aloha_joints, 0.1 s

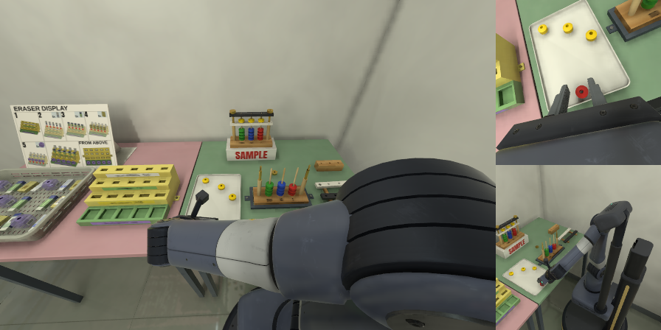R joints -69 10 109 -46 60 100, 313 275 62, 64 -8 -77, -13 -99 0, 38. Torso joints 304. Base. Camera 25 151 539, 76 -3 -65, -3 -100 0
[-1.208, 0.175, 1.905, -0.809, 1.041, 1.752, 0.34, 0.304, 0.000, 0.000, 0.000]

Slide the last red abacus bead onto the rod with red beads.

[-1.207, 0.185, 1.916, -0.817, 1.025, 1.768, 0.34, 0.304, 0.000, 0.000, 0.000]
